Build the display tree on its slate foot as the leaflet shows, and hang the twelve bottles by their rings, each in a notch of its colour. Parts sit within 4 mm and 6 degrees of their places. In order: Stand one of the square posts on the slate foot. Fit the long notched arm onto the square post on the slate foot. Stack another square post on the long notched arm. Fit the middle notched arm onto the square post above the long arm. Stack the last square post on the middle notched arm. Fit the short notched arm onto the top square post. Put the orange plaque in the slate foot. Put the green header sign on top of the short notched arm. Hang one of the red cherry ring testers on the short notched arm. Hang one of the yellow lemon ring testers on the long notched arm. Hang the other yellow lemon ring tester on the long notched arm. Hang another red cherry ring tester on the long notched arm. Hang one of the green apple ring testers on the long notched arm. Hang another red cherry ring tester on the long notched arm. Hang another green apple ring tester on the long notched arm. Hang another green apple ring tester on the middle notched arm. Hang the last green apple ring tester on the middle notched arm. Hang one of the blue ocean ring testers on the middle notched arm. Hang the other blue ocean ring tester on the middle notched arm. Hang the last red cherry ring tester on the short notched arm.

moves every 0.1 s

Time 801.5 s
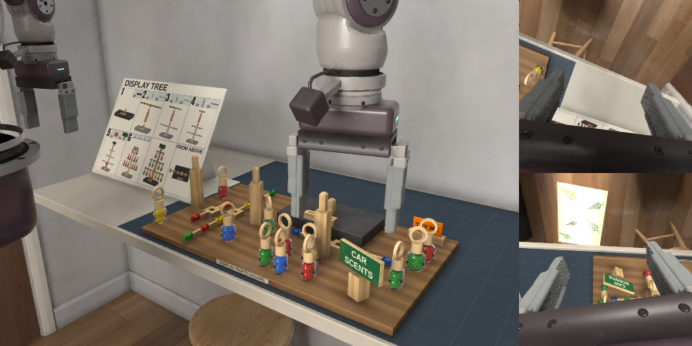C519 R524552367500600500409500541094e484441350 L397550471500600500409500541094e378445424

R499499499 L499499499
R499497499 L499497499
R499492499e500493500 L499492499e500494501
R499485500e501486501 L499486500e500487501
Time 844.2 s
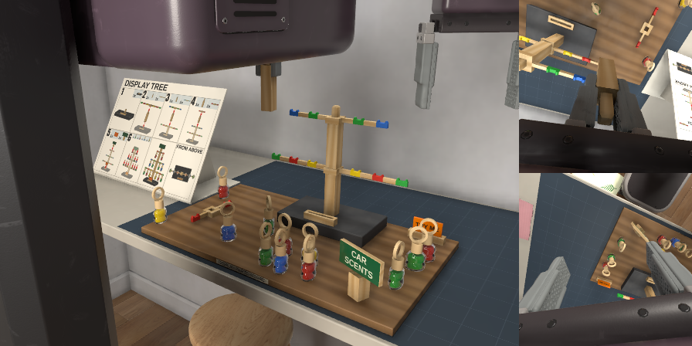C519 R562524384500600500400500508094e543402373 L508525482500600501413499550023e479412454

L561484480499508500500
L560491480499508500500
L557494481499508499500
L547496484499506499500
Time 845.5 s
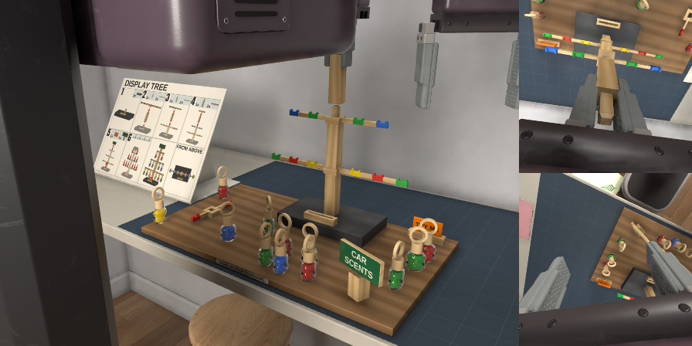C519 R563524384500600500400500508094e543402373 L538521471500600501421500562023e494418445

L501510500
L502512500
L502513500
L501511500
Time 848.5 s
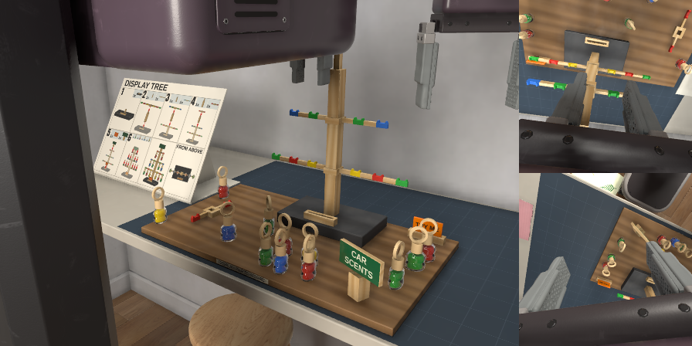C519 R563524384500600500400500508094e543402373 L522530464501600501422500563045e490415444

L453543500
L452544499
L454546502
L457547507501501500500
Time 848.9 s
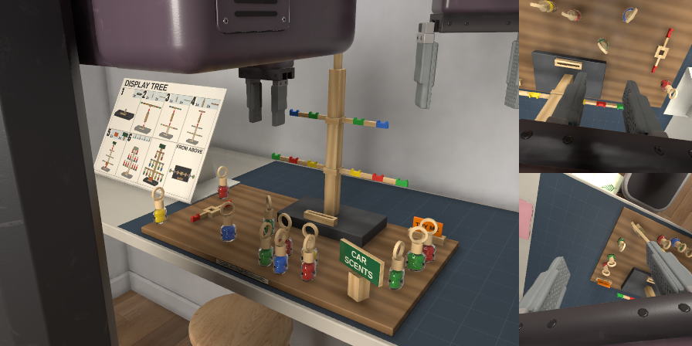C519 R562524384500600500400500508094e543402373 L502549464500600500422500563045e488425452

L461548514
L464549520
L468549526500500501500
Re500499500 L471549531e469550524
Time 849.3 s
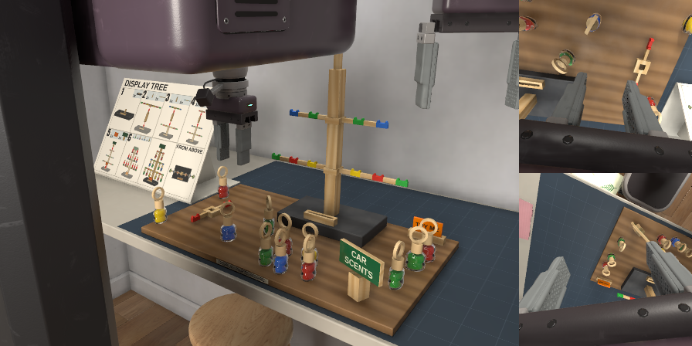C519 R563524384500600500400500508094e543402373 L485570472500600500423500564045e482444466

L474547532501501500500
L477543530501501500500
L483534525
L489523518
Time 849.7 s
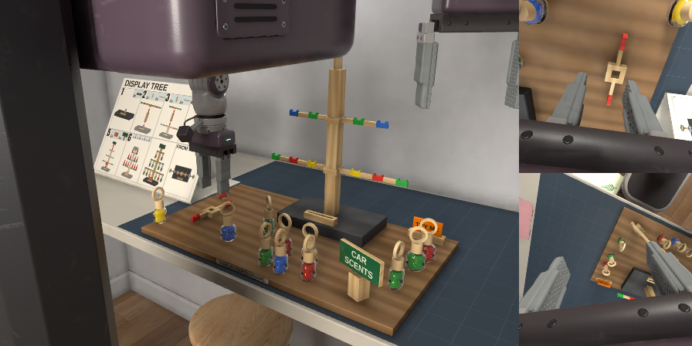C519 R562524384500600500400500508094e543402373 L475588483500600499424500565045e472462476

L496512511
L500504506
hold
hold
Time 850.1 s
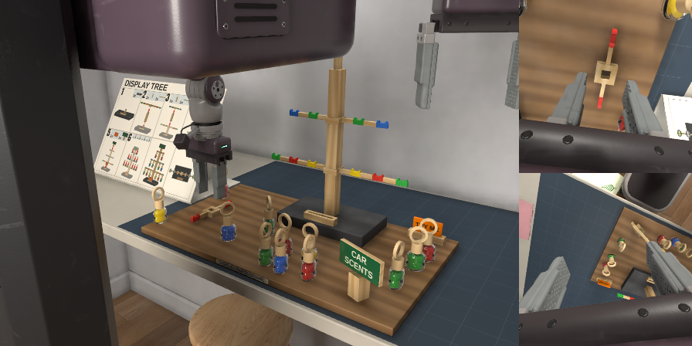C519 R563524384500600500400500508094e543402373 L473591486500600500424500564045e470465477

hold
hold
L502506500
L502512500
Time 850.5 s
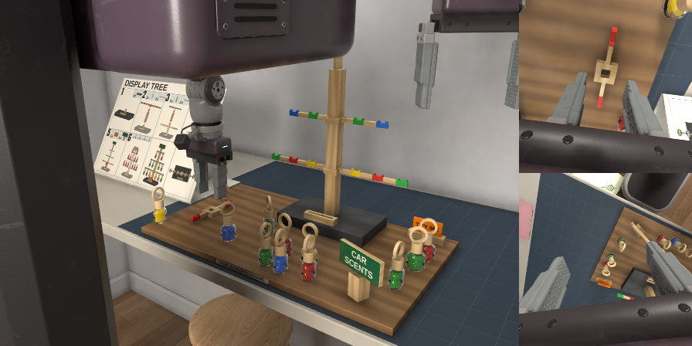C519 R562524384500600500400500508094e543402373 L473592486500600500424500564045e470466477

L501519500
L501523500
L501520500
L501514500
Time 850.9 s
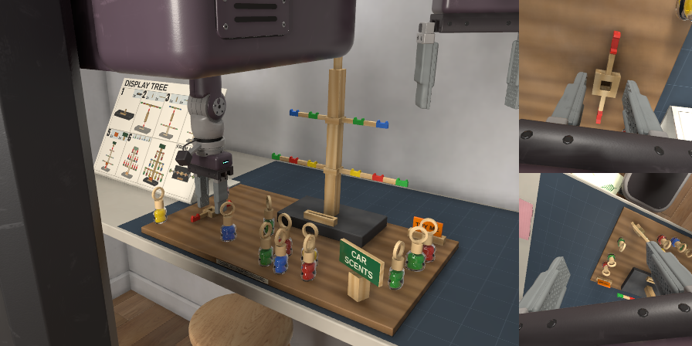C519 R562524384500600500400500508094e543402373 L473601486500600500424500564045e470475477

L501507500
hold
hold
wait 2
L501500499500500500460
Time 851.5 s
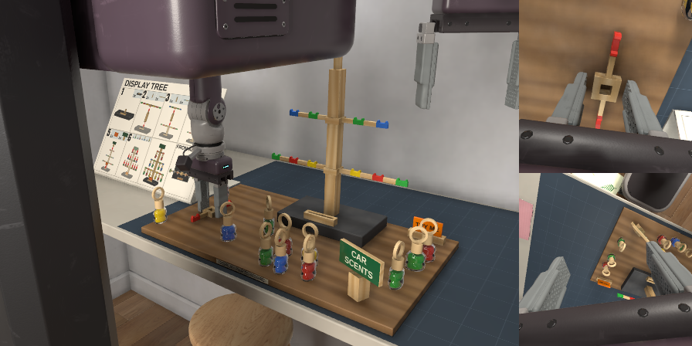C519 R563524384500600500400500508094e543402373 L473603486500600500424500564045e470476477

L501500499500500500460
L501500499500500501460
L501500500
hold
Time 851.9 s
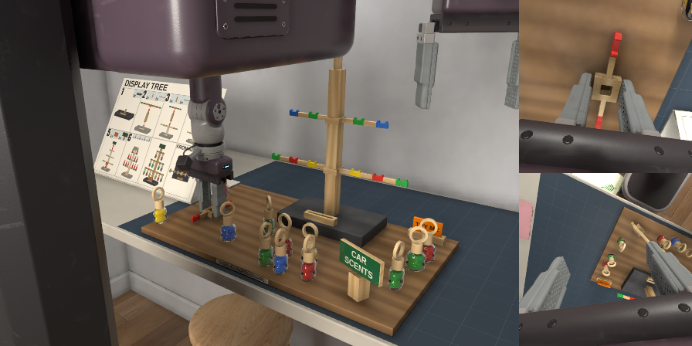C519 R563524384500600500400500508094e543402373 L473603486500600500424500564029e470476476

L501500500500500500490
L501497500500499500490
L501491500500498500490
L504479499500494500500
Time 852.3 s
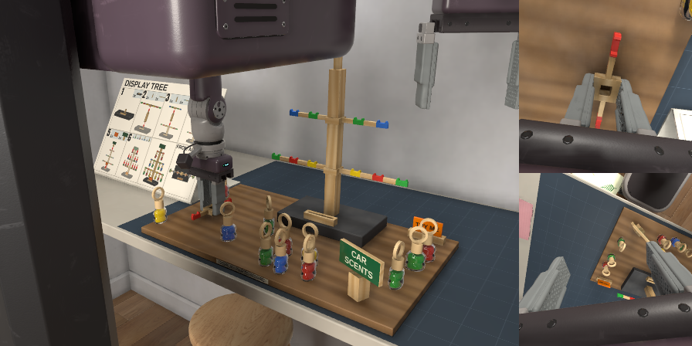C519 R563524384500600500400500508094e543402373 L473601486500600500423500563029e470475477

L508466497500489500500
L515456496500484501500
L521449494499479501500
Re497499501 L526446494499477501500e518447493
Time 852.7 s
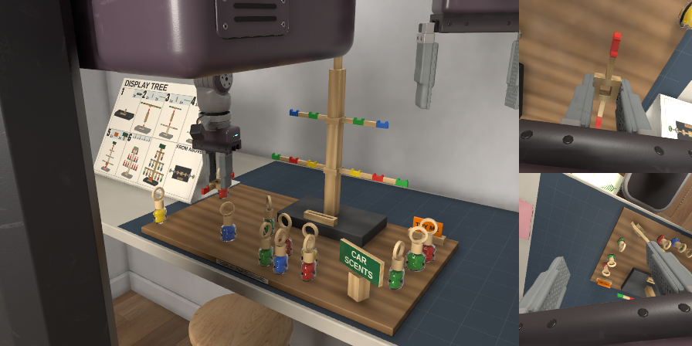C519 R563524384500600499400500508094e543402373 L479583485501600501410500544029e474457474

L527445493499477501500
L528445494499477501500
L528445494499476500500
R502500500 L529445494499476500500
